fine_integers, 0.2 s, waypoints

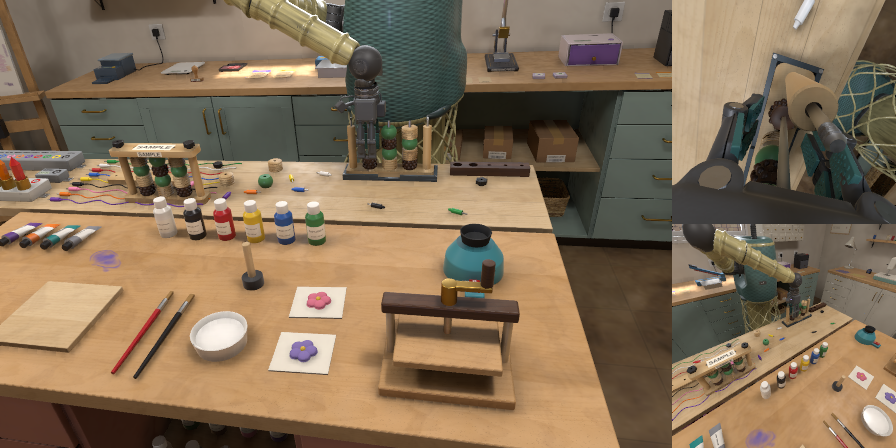R 536 121 923, 0 0 -100, -97 -26 0, 58. Base. Camera 1735 662 1467, -75 -42 -51, -44 89 -7
53638,12118,92311,24927,-19088,49,5763,0,0,0

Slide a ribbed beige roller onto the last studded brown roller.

53651,12142,92341,24837,-19217,65,5767,-2,0,-9
